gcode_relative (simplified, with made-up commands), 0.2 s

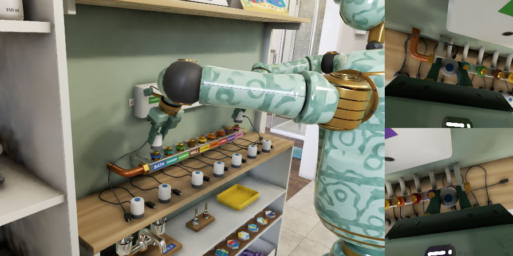R 617 -235 163, 42 1 -91, 1 -100 0, 36. L 616 244 165, 42 1 -91, 1 -100 0, 36. Base. Camera -116 923 515, 62 -73 -30, -75 -66 5

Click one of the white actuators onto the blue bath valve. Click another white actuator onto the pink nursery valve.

T1 G91 G1 X2.7 Y-0.6 Z-8.9 A0.0 B0.0 C0.0 S26.4
T2 G91 G1 X-0.3 Y0.1 Z-8.9 A-0.2 B0.0 C-0.2 S26.4
